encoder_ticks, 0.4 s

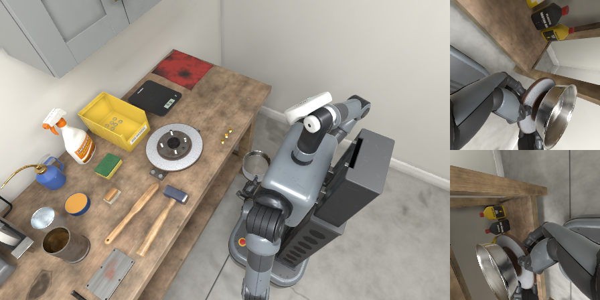R joints -44 68 -56 125 81 45 91, 176 -214 593, 80 59 6, 31 -33 -89, 5, tips 17 37 123, 25 63 125, 6 55 124, -13 52 121. L joints -15 36 -72 112 -1 -14 145, 213 -114 594, -3 -100 3, -46 4 89, 5, tips 18 -38 123, 25 -65 125, 6 -55 124, -13 -53 121. Torso joints 503. Camera 55 490 1827, 26 -47 -84, -87 -49 0
1549,2824,1414,3476,2964,2561,3083,5,17,37,123,25,63,125,6,55,124,-13,52,121,1880,2457,1228,3320,2039,1893,3697,5,18,-38,123,25,-65,125,6,-55,124,-13,-53,121,503

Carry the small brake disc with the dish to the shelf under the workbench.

1540,2832,1417,3488,2960,2569,3077,0,15,60,113,23,43,117,6,48,121,-13,52,121,1876,2462,1230,3333,2034,1892,3694,0,14,-59,114,23,-45,118,6,-46,119,-13,-53,121,461
